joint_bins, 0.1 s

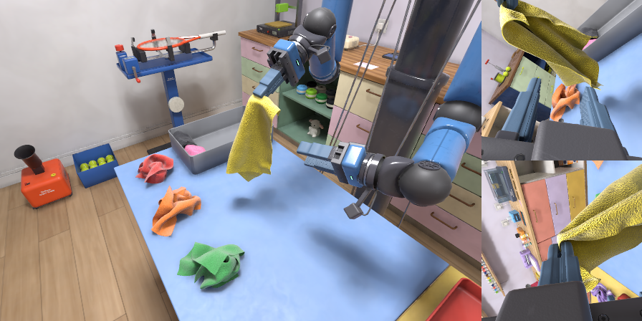R joints -32 -5 138 -23 -79 110, 491 -60 349, 84 7 -53, -53 -4 -85, 2. L joints 14 -3 101 80 -89 -141, 467 85 247, 27 -95 -17, -53 0 -85, 46. Torso joints 777. Base. Camera 850 402 607, -42 -66 -62, -83 56 -3

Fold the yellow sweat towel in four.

128 128 128 128 128 128 0 128 130 123 128 127 137 126 128 128 128 128
